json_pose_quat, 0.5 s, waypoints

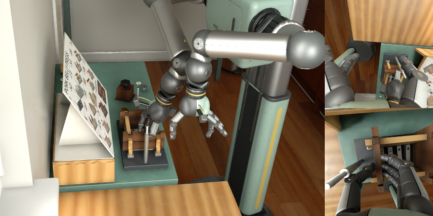R 476 113 109, 27 -19 -94, -30 -95 10, 9, tips 0 -14 145, 23 12 146, 0 12 147, -23 12 146. L 413 309 223, 0 0 -100, 96 -27 0, 96, tips 0 58 145, 23 -102 129, 0 -56 147, -23 -102 129. Base. Camera 1033 1304 1078, -38 -74 -55, -91 42 6
{"right": {"position": [0.476, 0.113, 0.109], "rotation": [0.075, 0.975, -0.145, 0.151], "gripper": 0.009, "thumb": [0.000, -0.014, 0.145], "index": [0.023, 0.012, 0.146], "middle": [0.000, 0.012, 0.147], "ring": [-0.023, 0.012, 0.146]}, "left": {"position": [0.413, 0.309, 0.223], "rotation": [0.001, -0.796, -0.606, 0.001], "gripper": 0.096, "thumb": [0.000, 0.058, 0.145], "index": [0.023, -0.102, 0.129], "middle": [0.000, -0.056, 0.147], "ring": [-0.023, -0.102, 0.129]}, "base": [0.000, 0.000, 0.000]}

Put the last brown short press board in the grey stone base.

{"right": {"position": [0.475, 0.113, 0.109], "gripper": 0.011, "thumb": [0.000, -0.015, 0.145], "index": [0.023, 0.013, 0.146], "middle": [0.000, 0.013, 0.147], "ring": [-0.023, 0.013, 0.146]}, "left": {"rotation": [0.002, -0.796, -0.606, 0.001], "gripper": 0.097, "thumb": [0.000, 0.059, 0.146], "index": [0.023, -0.103, 0.129], "ring": [-0.023, -0.103, 0.129]}}
